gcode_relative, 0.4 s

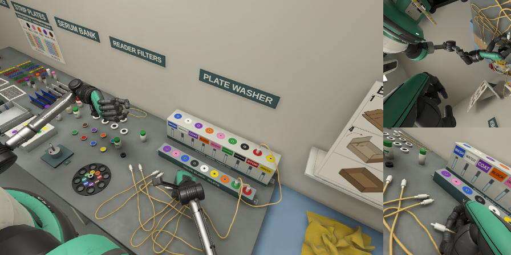R 427 -81 2, -10 26 -96, 93 37 0, 0, tips 17 36 106, 19 54 108, 7 44 67, -10 41 60, -21 40 55. L 464 125 278, 54 -84 10, 84 54 0, 6, tips 17 -32 106, 18 -62 108, 6 -44 74, -10 -40 66, -21 -39 59. Base. Camera 77 -306 754, 63 32 -70, 51 -86 7

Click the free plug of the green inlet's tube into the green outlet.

T1 G91 G1 X0.1 Y-1.3 Z7.6 A-1.2 B-0.7 C0.0 S0.0
T1 M100 (thumb) 1.1 7.6 -4.0
T1 M100 (index) 0.5 -6.0 -3.4
T1 M100 (middle) 0.0 1.0 -1.9
T1 M100 (ring) 0.1 0.8 -1.7
T1 M100 (little) -0.9 1.0 -2.8
